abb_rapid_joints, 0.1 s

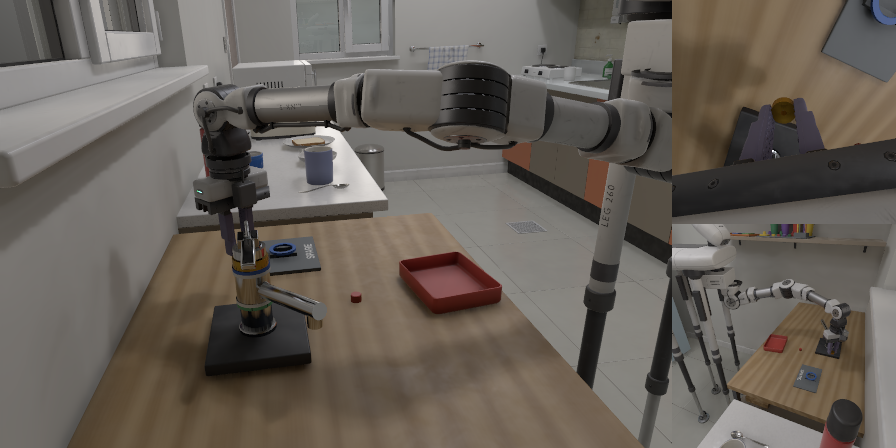R joints 2 106 106 55 67 87 -162, 824 -319 93, -1 0 -100, -95 -30 1, 22. Torso joints 615. Base. Camera 1010 450 413, -40 -85 -35, -89 44 -5
MoveAbsJ [2.3,106.0,106.4,54.7,67.3,86.8,-161.5], vmax, fine, tool0;
g_MoveTo 22.1;
Set_torso [614.7];
Set_base [0.0,0.0,0.0];

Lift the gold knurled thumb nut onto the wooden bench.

MoveAbsJ [5.9,102.4,108.1,52.8,69.3,83.7,-161.3], vmax, fine, tool0;
g_MoveTo 12.1;
Set_base [-0.2,-0.2,0.0];
